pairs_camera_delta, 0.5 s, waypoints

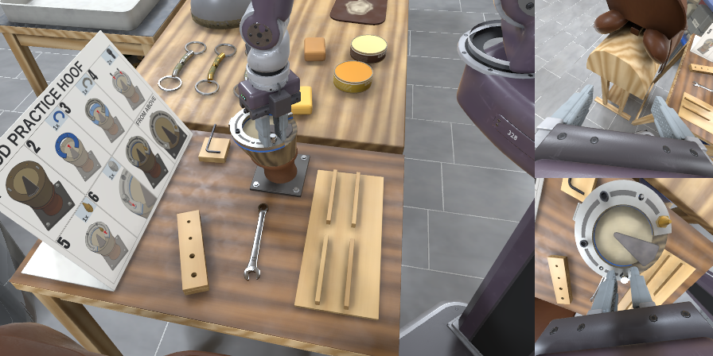R 9 -80 809, 6 67 74, 87 -39 29, 24. L 272 238 308, -70 56 44, -15 -73 67, 94. Base. Camera 699, -5 -67 -74

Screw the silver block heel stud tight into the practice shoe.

R: position x=+1 y=+0 z=+0 rotation rx=+0.3 ry=+4.6 rz=+5.1 grip=-24 | L: position x=+0 y=+0 z=+0
